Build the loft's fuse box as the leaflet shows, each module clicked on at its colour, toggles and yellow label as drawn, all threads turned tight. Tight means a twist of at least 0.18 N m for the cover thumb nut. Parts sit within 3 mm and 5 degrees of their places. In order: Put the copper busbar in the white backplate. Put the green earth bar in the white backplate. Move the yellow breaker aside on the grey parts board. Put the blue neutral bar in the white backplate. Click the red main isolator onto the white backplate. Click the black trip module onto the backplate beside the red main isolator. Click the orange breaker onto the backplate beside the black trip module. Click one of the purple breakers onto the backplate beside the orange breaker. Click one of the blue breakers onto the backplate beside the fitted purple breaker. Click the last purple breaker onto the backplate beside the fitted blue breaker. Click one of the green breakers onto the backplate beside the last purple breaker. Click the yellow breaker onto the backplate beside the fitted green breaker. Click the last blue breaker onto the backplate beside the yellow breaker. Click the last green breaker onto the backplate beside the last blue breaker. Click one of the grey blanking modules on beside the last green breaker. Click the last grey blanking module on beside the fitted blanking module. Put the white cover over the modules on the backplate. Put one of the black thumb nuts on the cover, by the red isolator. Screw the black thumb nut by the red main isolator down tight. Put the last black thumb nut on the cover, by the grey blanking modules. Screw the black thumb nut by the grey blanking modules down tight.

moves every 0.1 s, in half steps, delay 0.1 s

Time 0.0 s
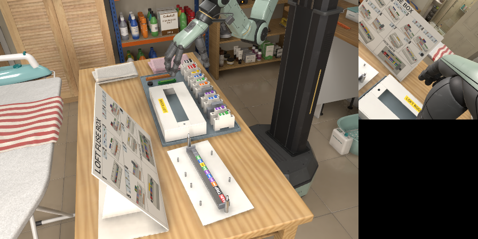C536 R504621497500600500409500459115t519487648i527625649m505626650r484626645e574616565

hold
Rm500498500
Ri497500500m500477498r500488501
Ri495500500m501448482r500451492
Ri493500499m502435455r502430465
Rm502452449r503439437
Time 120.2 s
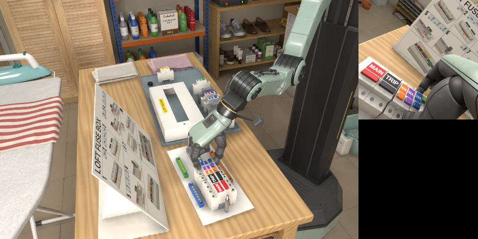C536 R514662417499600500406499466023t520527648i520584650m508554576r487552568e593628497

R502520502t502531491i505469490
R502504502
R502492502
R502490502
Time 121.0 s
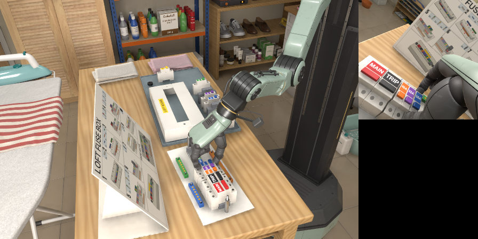C536 R514663418499600500406499466023t520527648i520584650m508554576r487552568e593629497

R500496500t500507499i500493499
R500498500t500499500i499500500
Ri500501500
hold
Rt500500499i500500499
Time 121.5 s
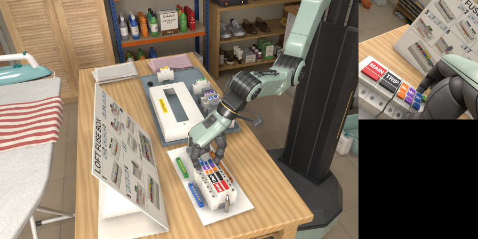C536 R514663418499600500406499466026t520525649i519586650m508554576r487552568e593628497

Rt500498500i500502500
Rt500494500i500507500m500499504r500499503
Rt500492500i500508500m500500507r500497507
Rt500496500i500505500m500500507r500497508
Rm500500507r500498508
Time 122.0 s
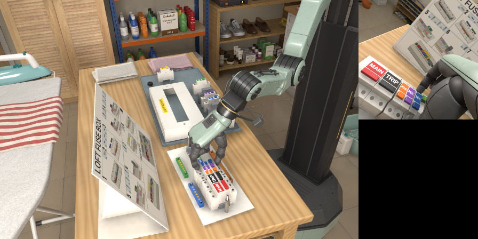C536 R514662418499600500406499466034t519520649i519592650m508553579r487550571e593628497

R502496502m500499506
R502472508t500501500m500499505r500500503
R503450522m500499503
R505452556500502500500m500500502r500500501
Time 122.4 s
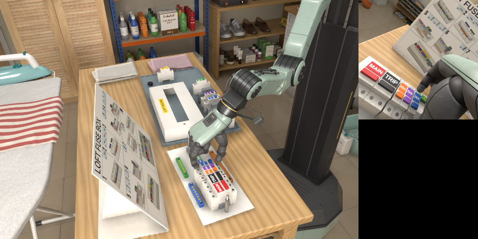C536 R515660418499600500406499466036t520518648i519593650m508553588r487548579e593628497

R508470590
R509486606502504498500
R509496610502504498500
R509500612
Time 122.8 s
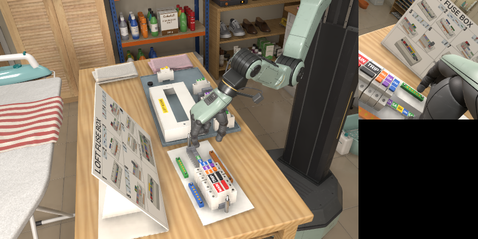C536 R516652435499600500406499467035t520519648i519593650m508553589r487548580e596634506

R511502612502502498500
R511502610502504498500
R509502610
R509502612
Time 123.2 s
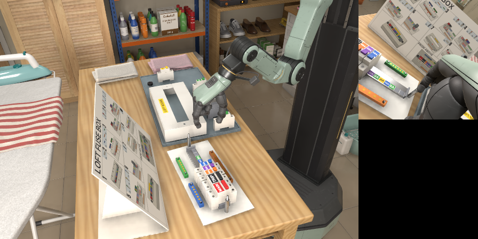C536 R519652459499600500405499469035t520519648i519593650m508553589r487548580e603640520

R511502612500504498500
R511502610
R509502610502504500500
R509500610
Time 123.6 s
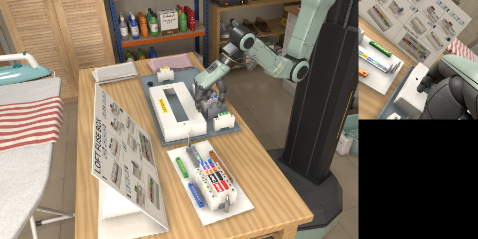C536 R521652483500600499404499471035t520519648i519593650m508553589r487548580e611644532

R511500610502504498500
R511502610
R509502604
R506506582502502500500
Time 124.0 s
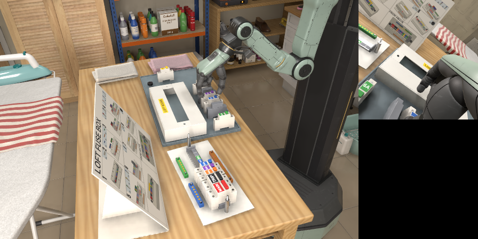C536 R524652507500600499404500473035t520519648i519593650m508553589r487548580e619646539

R505512556
R501510526502502500500
hold
hold
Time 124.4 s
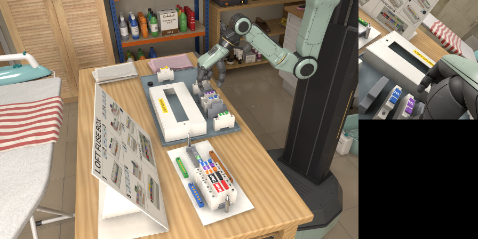C536 R525654520500600499403500474035t519519648i519593650m508553589r487548580e623646541

R500500500
R502502502
R500518502
R500536502
